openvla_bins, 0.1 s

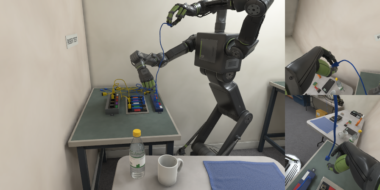R 63 -33 1153, 31 86 40, 24 34 -91, 15, tips 15 25 124, 15 69 125, 7 43 74, -10 40 66, -22 40 59. L 143 -367 969, -61 79 1, 52 39 76, 12, tips 16 -31 124, 24 -59 125, 6 -58 125, -10 -43 56, -22 -42 50. Base. Camera 553, -1 -94 -35

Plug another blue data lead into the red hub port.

132 128 129 128 128 128 41 128 128 128 128 128 128 128 128 128 128 128 128 128 128 128 128 128 128 128 128 128 0 127 127 128 128 128 128 128 127 128 128 128 128 128 128 128 128 128 128
